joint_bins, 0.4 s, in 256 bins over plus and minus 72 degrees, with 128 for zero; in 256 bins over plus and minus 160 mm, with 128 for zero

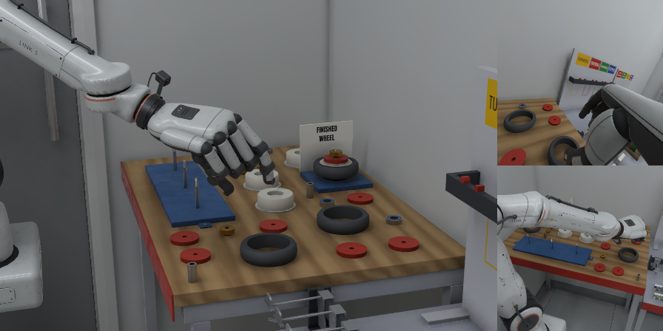R joints 35 -13 132 -78 -4 101, 555 -279 143, 50 -3 -87, 60 -71 37, 48, tips 22 19 176, 22 114 178, 9 62 105, -14 57 94, -30 56 85. Torso joints 383. Base. Camera 220 -1579 590, 24 92 -30, 97 -26 -2

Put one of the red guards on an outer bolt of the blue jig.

107 141 118 157 161 101 89 128 128 128 128 128 128 128 128 128 128 128 128 128 128 128 128 128 128 128
